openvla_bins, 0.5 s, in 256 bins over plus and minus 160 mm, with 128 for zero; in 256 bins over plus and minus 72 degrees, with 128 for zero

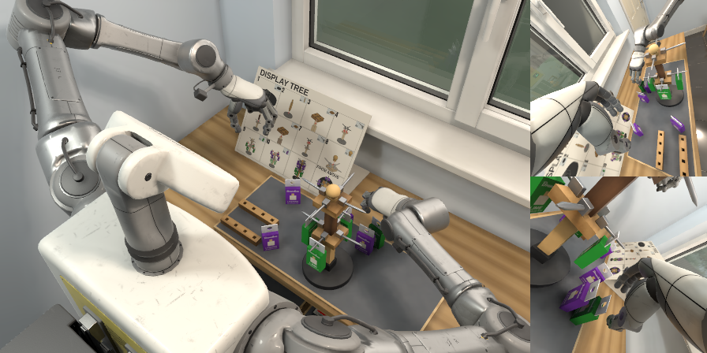R 307 105 1350, 16 35 92, -69 -62 36, 54, tips 13 16 134, 25 86 136, 6 85 135, -11 43 72. L -33 -122 1284, 5 70 72, -100 3 3, 53, tips 13 -16 134, 26 -85 136, 7 -86 136, -11 -44 71. Base. Camera 1192, -5 -69 -72

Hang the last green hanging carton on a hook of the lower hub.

129 146 146 127 129 128 132 128 128 128 128 128 128 128 128 128 128 128 128 128 128 128 128 128 128 132 128 128 128 128 128 128 128 128 128 128 128 128 128 128 128
